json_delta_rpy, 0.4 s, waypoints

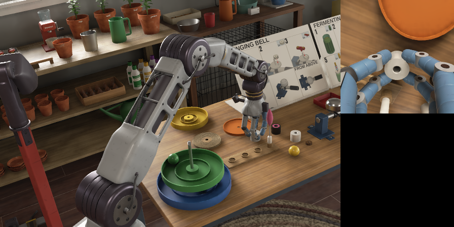R 974 -16 28, 0 0 -100, 100 0 0, 13, tips 19 -15 146, 18 14 146, -18 15 146, -18 -15 146. Base. Camera -135 -679 835, 63 62 -48, 65 -75 -12

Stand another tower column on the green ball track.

{"arm": {"position": {"x": -6.3, "y": 0.5, "z": 11.5}, "grip": 0.00, "thumb": {"thumb_x": -0.1, "thumb_y": 9.1, "thumb_z": -3.9}, "index": {"index_x": 0.0, "index_y": -15.0, "index_z": -6.2}, "middle": {"middle_x": 0.0, "middle_y": -14.4, "middle_z": -5.3}, "ring": {"ring_x": 0.0, "ring_y": 16.9, "ring_z": -6.6}}, "base": {"forward": -0.2, "left": -0.2, "turn_left": 0.0}}
